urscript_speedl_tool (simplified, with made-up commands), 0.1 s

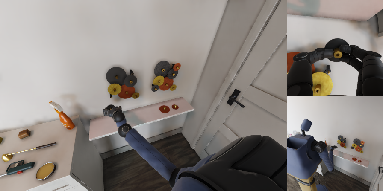R -286 689 691, -45 45 77, -88 -8 -47, 13, tips 0 -14 157, 15 21 160, -15 21 160. Base. Head -30 38. Camera 885, 0 61 79, 100 0 0

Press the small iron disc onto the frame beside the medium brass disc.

speedl(in_tool([-0.146, -0.035, -0.046, 0.18, -0.99, -0.13]), a=5)
rq_move(255)
set_thumb([0.000, 0.000, 0.000])
set_index([0.000, 0.000, 0.000])
set_middle([0.000, 0.000, 0.000])
set_base([0.000, 0.000, 0.00])
set_head([0.00, 0.00])
